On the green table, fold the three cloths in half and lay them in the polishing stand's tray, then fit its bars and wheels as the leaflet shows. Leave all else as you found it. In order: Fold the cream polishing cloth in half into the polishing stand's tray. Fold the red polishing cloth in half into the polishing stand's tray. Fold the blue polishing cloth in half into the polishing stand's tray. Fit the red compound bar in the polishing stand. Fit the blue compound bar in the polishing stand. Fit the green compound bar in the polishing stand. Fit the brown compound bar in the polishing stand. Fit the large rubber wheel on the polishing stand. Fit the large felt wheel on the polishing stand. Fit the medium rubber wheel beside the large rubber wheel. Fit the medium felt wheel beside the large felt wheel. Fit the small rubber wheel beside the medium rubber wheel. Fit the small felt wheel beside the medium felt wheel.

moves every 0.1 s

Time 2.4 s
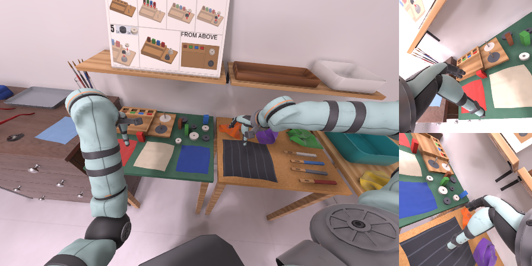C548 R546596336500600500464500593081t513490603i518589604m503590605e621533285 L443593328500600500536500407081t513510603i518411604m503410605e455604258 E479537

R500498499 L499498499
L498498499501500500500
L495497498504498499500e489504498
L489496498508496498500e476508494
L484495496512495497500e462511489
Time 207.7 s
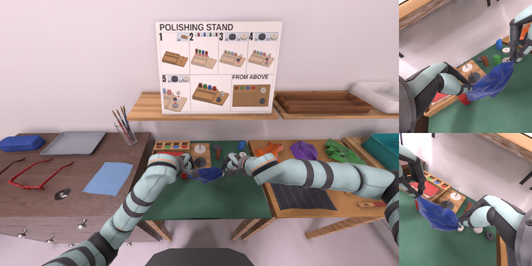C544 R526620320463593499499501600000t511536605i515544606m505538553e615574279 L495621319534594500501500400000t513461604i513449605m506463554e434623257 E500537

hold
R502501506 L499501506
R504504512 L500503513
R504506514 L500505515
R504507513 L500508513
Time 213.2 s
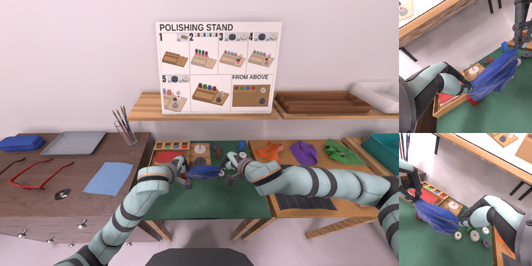C544 R523612318462592513498486599000t511536605i515544606m505538553e613579279 L488618317531594514502514401000t513461604i513449605m506463554e428625251 E500537

R482486506505500500500 L482487504505500501500
R478490504504500500500 L477491504504500501500
R474492503504500501500 L474492502504500500500
R470493501504500501500 L471494501504500500500
R469494500504500500500e468508517 L469495501504500500500
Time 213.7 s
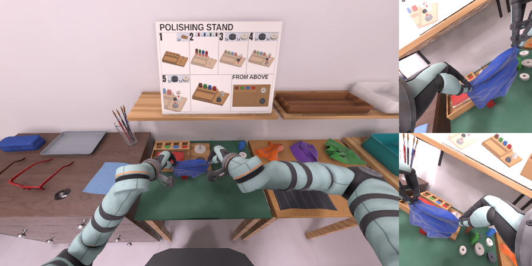C544 R510607320462590520499478598000t511536605i515544606m505538553e601584287 L476614320530593522502522402000t513461604i513449605m506463554e418623248 E500537

R470495500504500500500e468506516 L470495501504500500500
R471496502504500500500e469507513 L471496502504500500500
R474497504504500500500e472506510 L474498505503500500500
R477497506504500500500e476503507 L477498507503500500500
R480498508504500501500e480501506 L480499509504500500500
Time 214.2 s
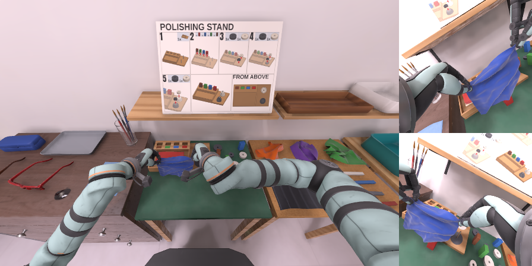C544 R495605323462589526499471596000t511536605i515544606m505538553e585587294 L460612322531591527501528404000t513461604i513449605m506463554e405619241 E500537

R482499510504500501500 L482499510505500500500
R484500512504500500500 L483500511505499500500
R484500513504500500500 L484500513504499500500
R485500513504500500500 L485500514504500501500
R486501513504500501500 L486501514504500500500
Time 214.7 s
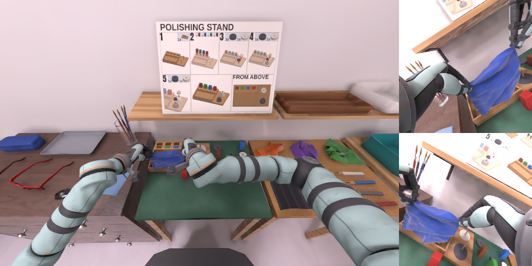C544 R486606329462587532499465594000t511536605i515544606m505538553e576586296 L452613329530589534502535406000t513461604i513449605m506463554e399615239 E500537

R487501513504500501500 L487501513503500500500
R489500513504500500500 L488501513503500500500
R490501513504500500500e491493505 L490501513504500500500
R492502512 L492501512
R496500507 L495500507502499500500
